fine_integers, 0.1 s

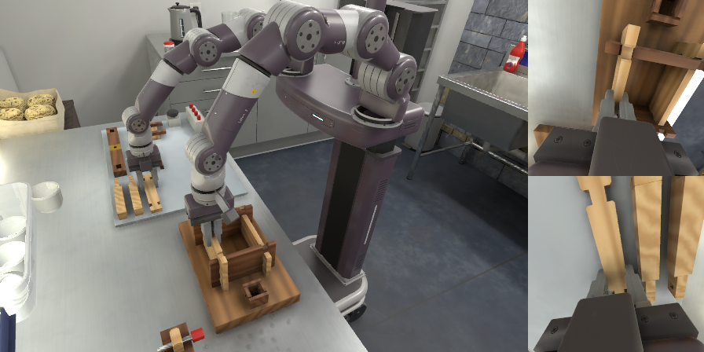R 583 -193 22, 0 0 -100, 100 -9 0, 31. L 528 201 114, 0 0 -100, -100 10 0, 11. Base. Camera 714 712 673, -43 -69 -58, -86 50 4
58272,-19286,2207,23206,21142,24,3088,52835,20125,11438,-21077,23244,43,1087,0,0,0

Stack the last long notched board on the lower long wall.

58227,-19167,3867,23136,21079,107,0,52935,20199,11417,-21077,23249,41,3587,-1,-17,-1
